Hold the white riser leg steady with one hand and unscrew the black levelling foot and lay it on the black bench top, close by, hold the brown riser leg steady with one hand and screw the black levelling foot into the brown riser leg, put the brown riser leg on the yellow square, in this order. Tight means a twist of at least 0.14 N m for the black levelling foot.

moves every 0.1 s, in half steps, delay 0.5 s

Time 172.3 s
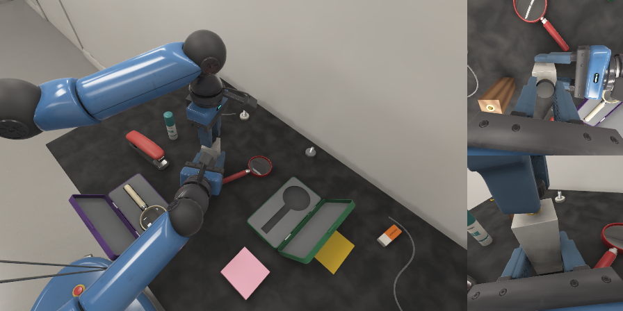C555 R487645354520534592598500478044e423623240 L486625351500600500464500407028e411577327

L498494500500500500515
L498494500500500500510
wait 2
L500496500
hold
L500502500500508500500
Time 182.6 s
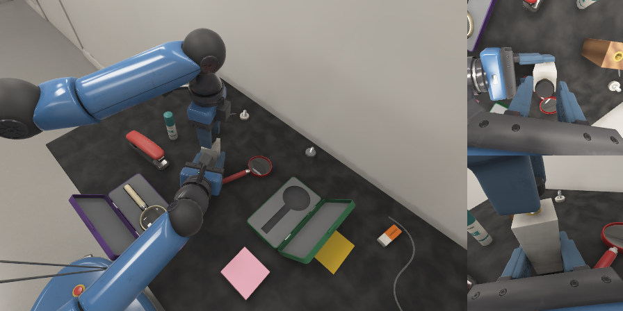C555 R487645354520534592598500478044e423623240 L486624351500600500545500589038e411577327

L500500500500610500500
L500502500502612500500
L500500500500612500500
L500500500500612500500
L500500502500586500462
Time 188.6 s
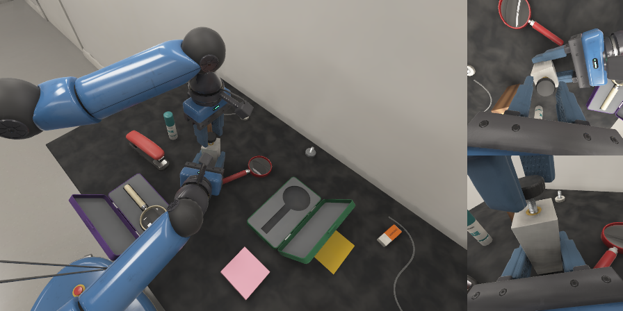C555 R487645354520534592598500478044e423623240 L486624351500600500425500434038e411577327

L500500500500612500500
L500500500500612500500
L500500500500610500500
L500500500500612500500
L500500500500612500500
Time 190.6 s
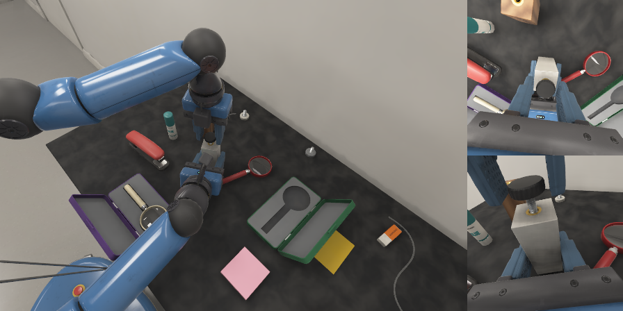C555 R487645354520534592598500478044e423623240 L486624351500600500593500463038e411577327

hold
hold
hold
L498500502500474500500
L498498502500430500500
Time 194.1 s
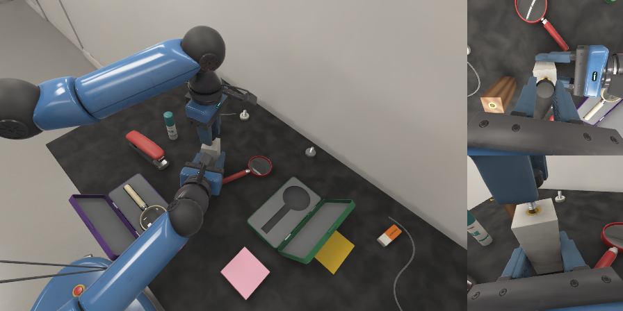C555 R487645354520534592598500478044e423623240 L486623351500600500464500407028e411577327

L500484500
L500466500
L503452510501498492500
L505454520505496482500
L510472533509494463500
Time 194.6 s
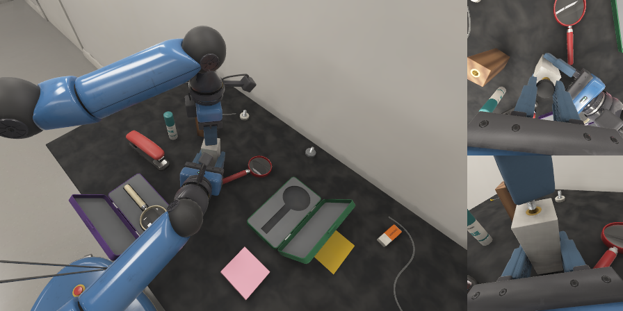C555 R487645354520534592598500478044e423623240 L486623351500600500514500401028e411576327

R500500500 L513490545512492449500
R500484500 L514502553514490441500
R504466502 L516502555514488439500
R523448512 L514500555514488439500
R544444525 L512498555514490441500
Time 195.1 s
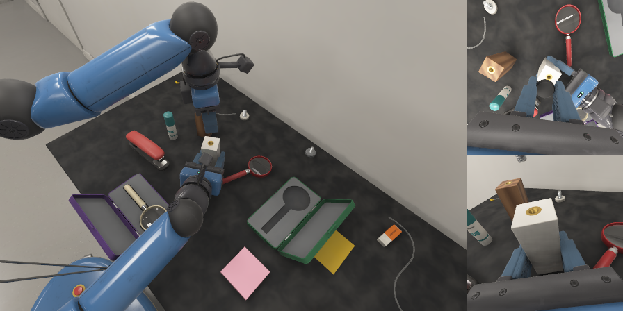C555 R487645354520534592598500478044e423623240 L487613354511599503515501401028e410578328

R569452537 L511498549514490445500
R583464544 L509498545513490451500
R592478548 L506500534509494461500
R594492550 L502500522506496474500
R592506548 L501498510
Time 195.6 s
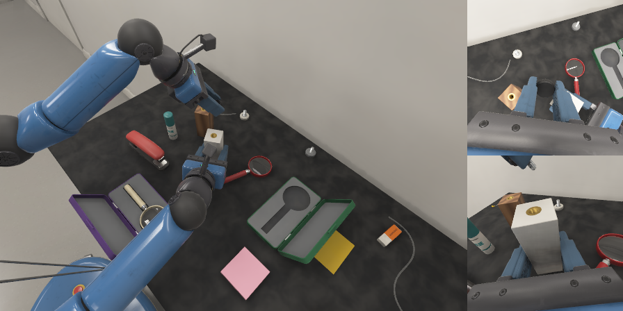C555 R490637356520534592598500478044e424623242 L491613368560578518527502404028e392599328

R587518544 L500500504502498496500
R579530541 L500500500
R569538535
R544542521
R517542507
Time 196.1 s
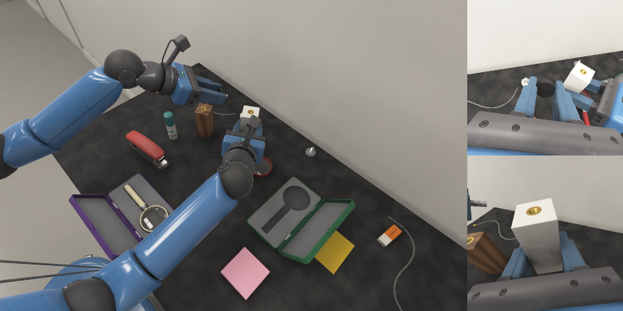C555 R514631369520534592598500479044e443616258 L493613378581551528533500406028e378609326

R502536500
R498526498
R498514498
hold
hold
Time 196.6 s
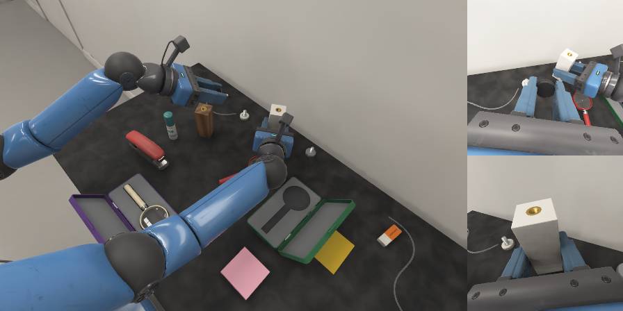C555 R531641378520534592598501479044e461602272 L493613378582550529534500406028e378610325

L503512488500502500500
R500504500500500500518 L508528473500506500500
L513546457500508500500
R498502498500500500520 L514562447500508500500
R495496486 L514576447500508500500
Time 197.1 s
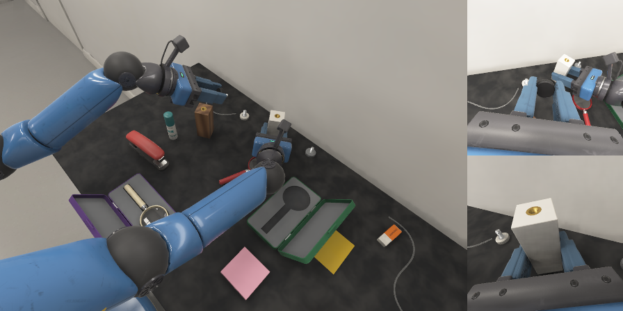C555 R531645378520534592598500478044e463600274 L493612378582550529534500406028e378610325

R494486470500500500516 L513580455500508500500
R489476453 L506582472500506500500
R486470445 L501580488
R487474455 L498570496
R492482468 L498556500
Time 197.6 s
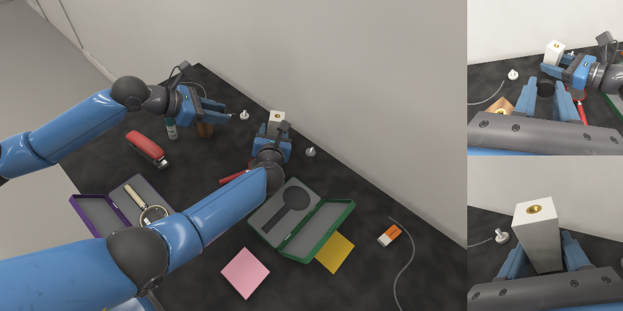C555 R531645378520534592598500478059e463600274 L496624368583550524528500404028e376612322

R497492484 L498538502
R500498496500500500503 L500524502500500500514
L500512500500500500504
hold
hold
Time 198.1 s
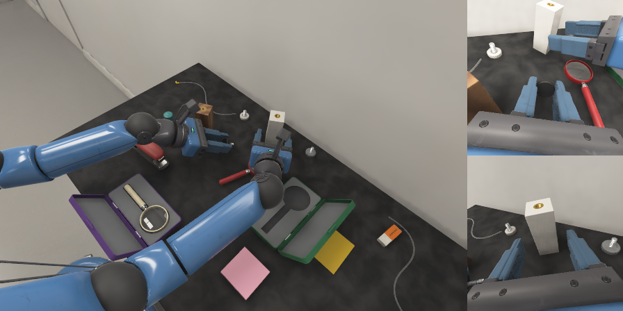C555 R528639366521534592598500478068e455610263 L497645362584550522525500403028e374613319

L500498500500500500514
L500486500
L500472500500500500520
L500454500
L500442498500500500510
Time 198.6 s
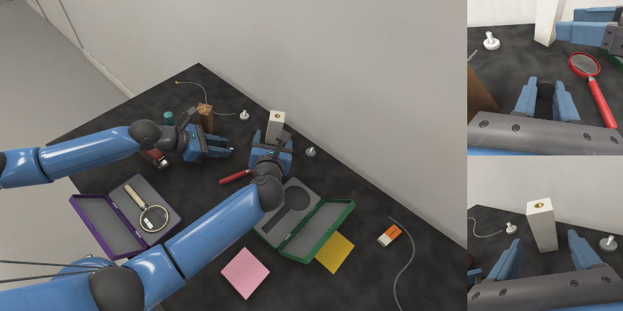C555 R528639365521535592598500478071e453611262 L497650363584550522525500403028e374613319

L500446498
L500462500
L500480500
hold
L500498500
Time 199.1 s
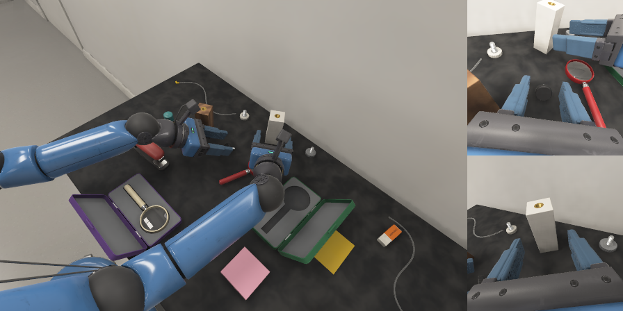C555 R528639365521534592598500478071e454611262 L497643363584550522525500403052e374613319

hold
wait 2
L500502500
R500500500e502490502 Le500492500
Re504480502 Le500482500
R500500500e504470502 Le500474500
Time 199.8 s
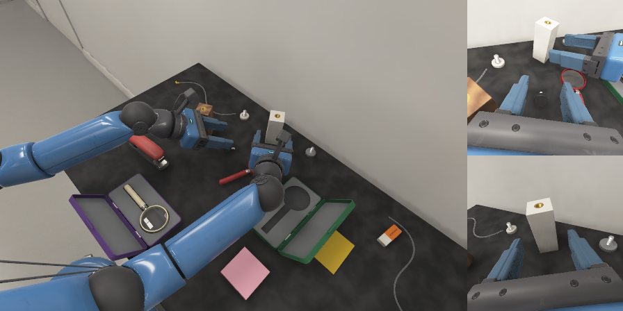C555 R528639365521534592598500478071e454611262 L497636363584550522525500403052e374613319

Re506464504 Le500468500
Re506460504 Le500464500
Re508460505 Le500464500
Re508462505 Le502466500
R500498500e508466505 Le502470502
Re506474504 L500498500e502478502
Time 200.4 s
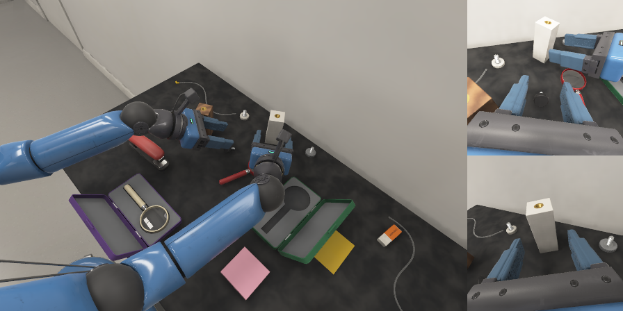C555 R528639365521534592598500478071e454607262 L497636363584550522525500403052e374610319

Le502486500
hold
hold
L500510500500498500496
L500524500500496500490
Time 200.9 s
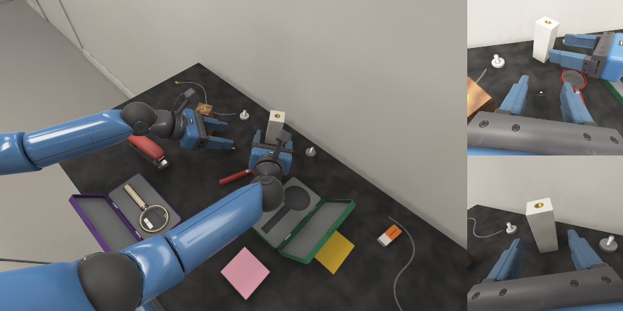C555 R528639365521534592598500478071e456596264 L497636363584550522525500403052e374600319

L502536500500496502500
L504540500498496502500
L502534500500496500500
L500528500
L500524500
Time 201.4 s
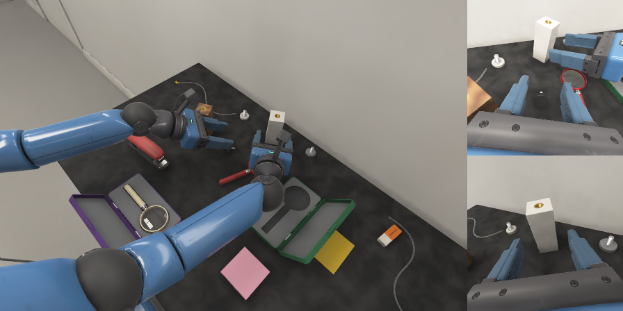C555 R528639365521534592598500478071e456594264 L497637363584550522525500403052e374598319

L502520500
L502512500
L500504500500500500460
L500500500500500500460
L498500500500500500460
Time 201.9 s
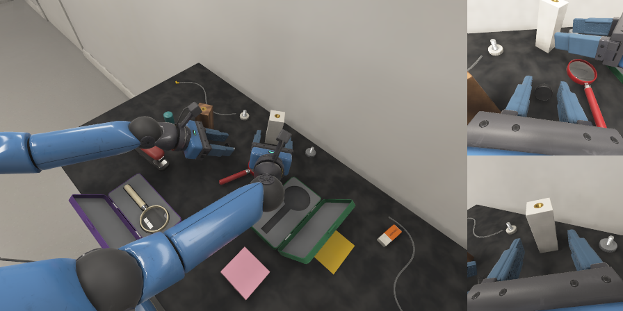C555 R528639365521534592598500478071e456594264 L498646363583550525529500404042e377597320

hold
hold
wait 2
L500498500500500500468
L500496500
L500482498
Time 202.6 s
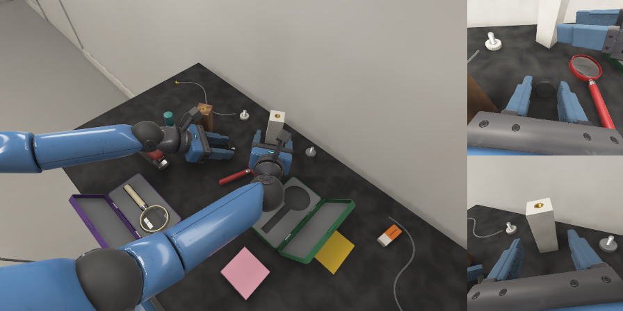C555 R528639365521534592598500478071e456594264 L498650363583550525529500404042e378596320

L498464498
L494442498
R496498498 L494422498
R482496497 L492410499
R462494497500498500500 L486406503500500502500
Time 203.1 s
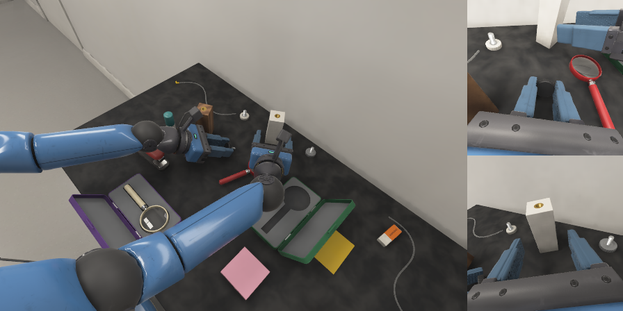C555 R528639365521534592598500478071e456594264 L498649363583550525529500404028e378596320

R436492498 L467416518501498508500
R416488498502498500503 L448428536501494514500
R401486495 L435440549501492518500
R395486495500498500500 L430450553502492522500
R396486497 L426454555504492522500
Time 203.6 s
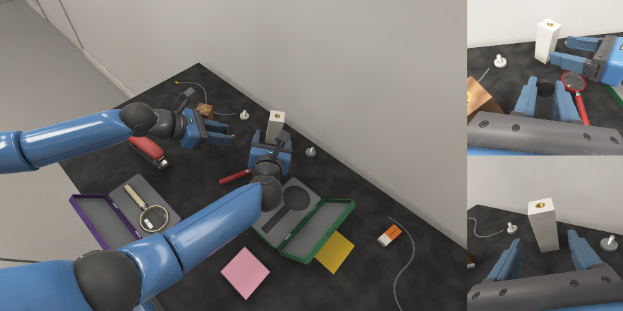C555 R527639364521535592598500478071e455595263 L497632363583550525529500404028e374599318

R398486497 L426454555504492522500
R403488495502498500500 L428456555502492524500
R412490496 L428454555502492524500
R434492499 L431458551504492522500
R456494499500498500503 L441462544503492518500
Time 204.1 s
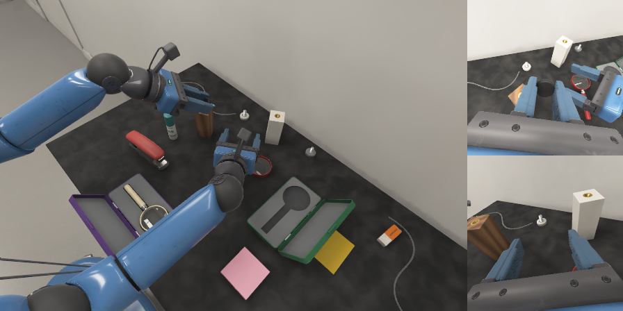C555 R504636363519535592598500480074e437605253 L482613372574561529533505406028e370600321

R478496500 L456472535501494514500
L472482524501498510500
L487492511
L496496504
L500498500500498500500
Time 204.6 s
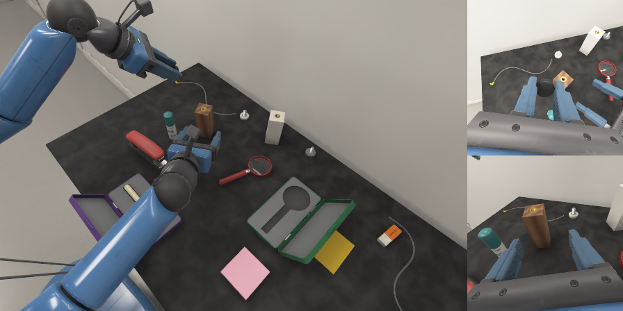C555 R479633362519534592598500480074e423608242 L462601386558573536538515409028e371598327

hold
hold
R500500500
hold
hold
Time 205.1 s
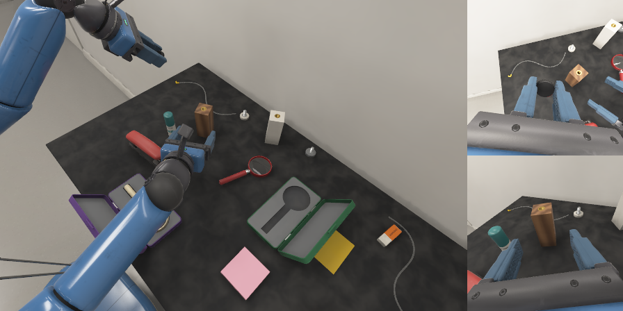C555 R477632362518534592598500481077e422609241 L455596392552577538539518410028e372597330

R503508510500500500497
R504518522500498500493
R506526536
R507530542500500500491
R506526534
R506520522
R503510512
